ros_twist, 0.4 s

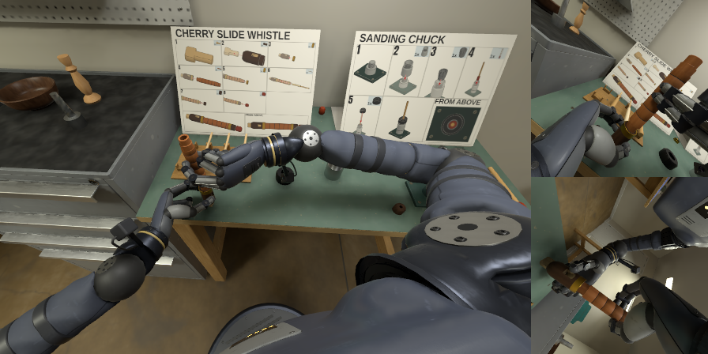R 436 -36 1022, 74 67 -3, -68 74 -2, 20, tips 16 29 124, 24 65 125, 7 64 125, -10 43 56, -22 42 51. L 434 -33 910, 12 -95 -28, -99 -12 0, 24, tips 15 -27 124, 24 -66 125, 6 -67 125, -10 -43 56, -22 -42 51. Base. Camera 118 -34 1336, 55 -28 -79, -45 -89 0

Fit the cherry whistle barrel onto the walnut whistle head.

right_twist: {linear: {x: -0.006, y: -0.006, z: -0.020}, angular: {x: 0.06, y: -0.06, z: 0.00}}
right_gripper: {position: 0.005}
right_thumb: {thumb_x: 0.000, thumb_y: 0.000, thumb_z: 0.000}
right_index: {index_x: 0.000, index_y: 0.000, index_z: 0.000}
right_middle: {middle_x: 0.000, middle_y: 0.000, middle_z: 0.000}
right_ring: {ring_x: 0.000, ring_y: 0.000, ring_z: 0.000}
right_little: {little_x: 0.000, little_y: 0.000, little_z: 0.000}
left_twist: {linear: {x: 0.000, y: 0.000, z: 0.000}, angular: {x: 0.00, y: 0.00, z: 0.00}}
left_gripper: {position: 0.009}
left_thumb: {thumb_x: 0.000, thumb_y: 0.000, thumb_z: 0.000}
left_index: {index_x: 0.000, index_y: 0.000, index_z: 0.000}
left_middle: {middle_x: 0.000, middle_y: 0.000, middle_z: 0.000}
left_ring: {ring_x: 0.000, ring_y: 0.000, ring_z: 0.000}
left_little: {little_x: 0.000, little_y: 0.000, little_z: 0.000}
cmd_vel: {linear: {x: 0.000, y: 0.000}, angular: {z: 0.000}}
